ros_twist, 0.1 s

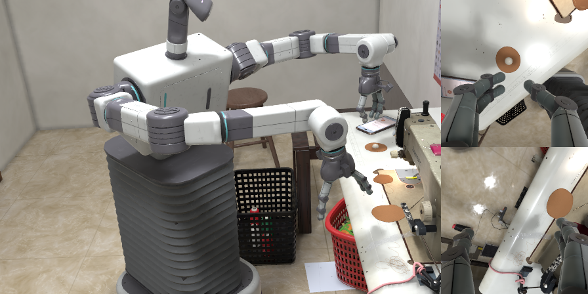R 716 46 107, 5 20 -98, 25 95 21, 126, tips 0 -75 145, 12 73 147, -12 74 147. L 462 518 120, 1 0 -100, -5 -100 0, 29, tips 0 24 145, 12 -22 147, -12 -23 147. Camera 1498 -986 901, -70 57 -43, 66 75 -9

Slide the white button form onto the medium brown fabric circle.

right_twist: {linear: {x: 0.000, y: 0.000, z: 0.000}, angular: {x: 0.00, y: 0.00, z: 0.00}}
right_gripper: {position: 0.126}
right_thumb: {thumb_x: 0.000, thumb_y: 0.000, thumb_z: 0.000}
right_index: {index_x: 0.000, index_y: 0.000, index_z: 0.000}
right_middle: {middle_x: 0.000, middle_y: 0.000, middle_z: 0.000}
left_twist: {linear: {x: -0.027, y: -0.028, z: 0.085}, angular: {x: 0.00, y: 0.00, z: 0.00}}
left_gripper: {position: 0.029}
left_thumb: {thumb_x: 0.000, thumb_y: 0.000, thumb_z: 0.000}
left_index: {index_x: 0.000, index_y: 0.000, index_z: 0.000}
left_middle: {middle_x: 0.000, middle_y: 0.000, middle_z: 0.000}
